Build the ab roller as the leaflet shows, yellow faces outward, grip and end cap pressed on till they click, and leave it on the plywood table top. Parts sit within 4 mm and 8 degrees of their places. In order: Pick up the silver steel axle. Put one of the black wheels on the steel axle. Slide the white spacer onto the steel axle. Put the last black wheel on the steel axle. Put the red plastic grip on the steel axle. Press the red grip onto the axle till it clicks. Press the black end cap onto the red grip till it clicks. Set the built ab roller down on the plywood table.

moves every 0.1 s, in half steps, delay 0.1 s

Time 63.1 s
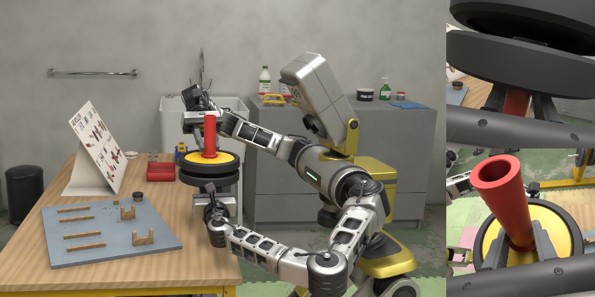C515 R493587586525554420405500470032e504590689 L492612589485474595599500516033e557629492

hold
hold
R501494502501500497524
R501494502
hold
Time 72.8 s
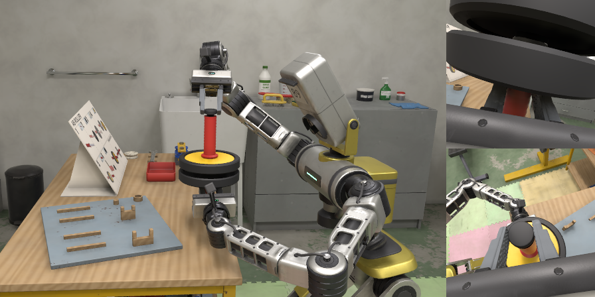C515 R492562585500568426400499499034e511569679 L492612589485474595599500516033e557630492

R500518500
R503518501
R500524500
R500524500
hold
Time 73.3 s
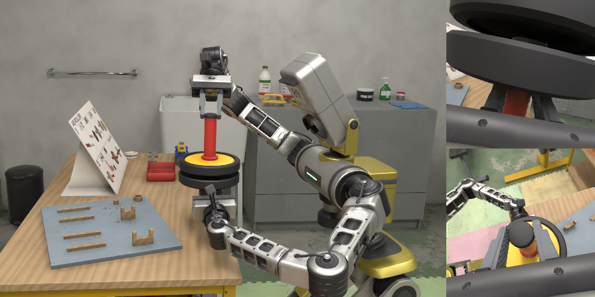C515 R493564585500566425400499500034e511570681 L492614589485475596599500516033e557630492

R501514497
R501506497
R501500497
R501494497
R501490497
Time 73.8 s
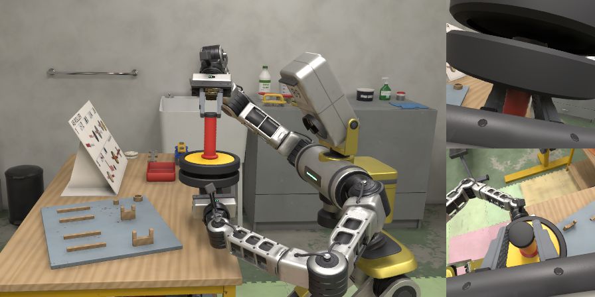C515 R493563585500567426400499500034e511570680 L492612589485474595599500516033e557630492

R502488499
R501488502
R501488502
hold
hold
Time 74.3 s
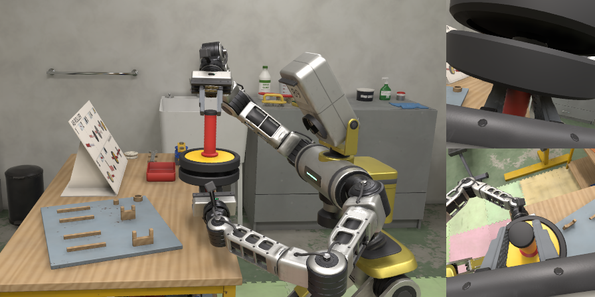C515 R493561584500568427400499499034e512568678 L492611589485473595599500516033e557630492

hold
R501492502498500501522
hold
hold
hold
R498496511
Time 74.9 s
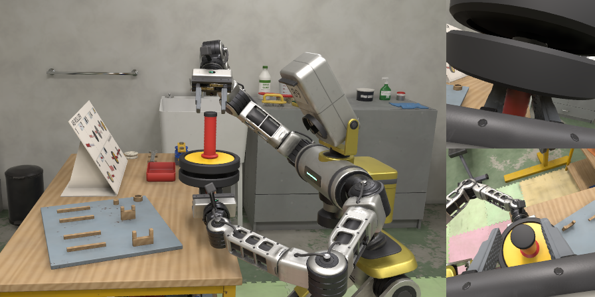C515 R493560585500567426400499500056e512568678 L492612589485474595599500516033e557630492

R496484534
R492478559
R485480578
R480486588 L498494504496500501500
R477494591 L491490508487500499500
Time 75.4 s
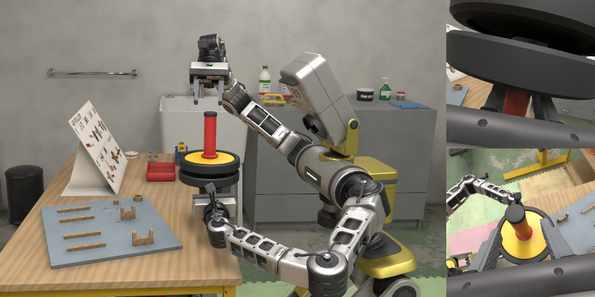C515 R489555601499567426400499500056e514569687 L492612589485475596599500516033e557629492

R476502589501500497500 L484492516476502497500
R475506585e512516543 L480500521469502497500
R477508573 L480508521466502496500
R483506557 L482508520466502496500
R489504537 L484508518464502498500
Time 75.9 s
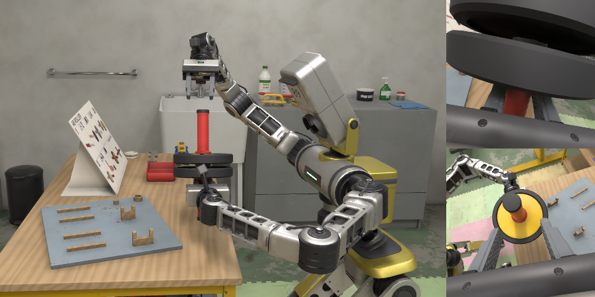C515 R484557621500567426400500500056e516573696 L487613594486502599599501514033e551616493

R495502518 L484508518464500498500
L485508517464500498500
L486506515466500496500e481426532
R502500499500502500500 L487504513466500496500
L487504513464500498500
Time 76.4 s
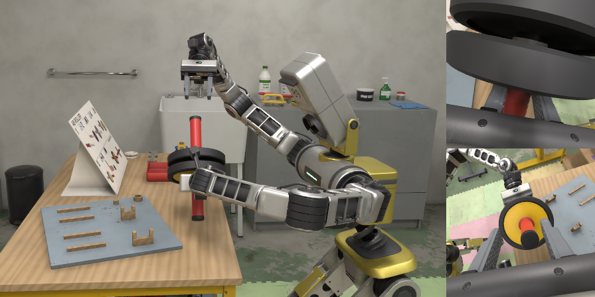C515 R482557624500568426400500500056e516575697 L483616598488537592599502513033e545596500

L488504515464500498500
L489506512466500496500
L491504511466500496500
L491504511467500498500
L491504511467500498500
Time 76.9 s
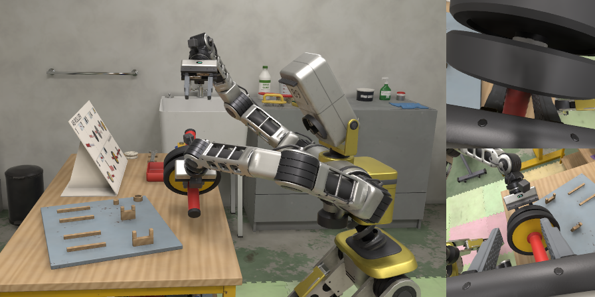C515 R483557624500568426400500500056e516575698 L480619602490570571599502512033e540576517

L491504511466500496500e488458568
L492504510466498496500e491460572
L492508510466498496500
L494512509468500495500
L494516509468500495500
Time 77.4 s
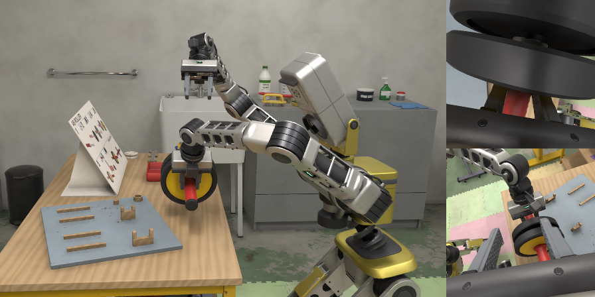C515 R483557624500568426400500500056e516575698 L477622605493589545599502512033e538568533

L494522509473498496500
L497530507481498496500
L498530501489500498500
L498522501
L498514501
